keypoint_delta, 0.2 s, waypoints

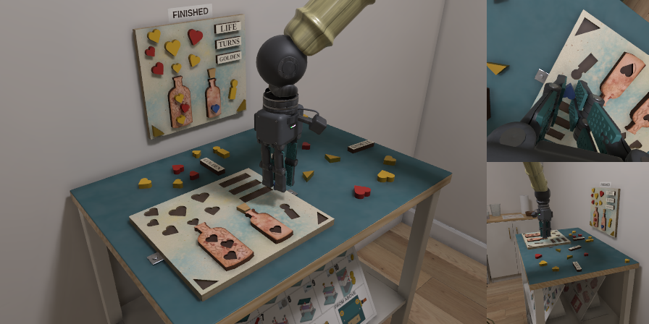R 61 408 690, 0 100 1, -62 1 -78, 17. Base. Camera 477, -1 47 88, 100 2 0

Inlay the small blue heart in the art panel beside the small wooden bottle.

R489502415502500492501500506 B500500500
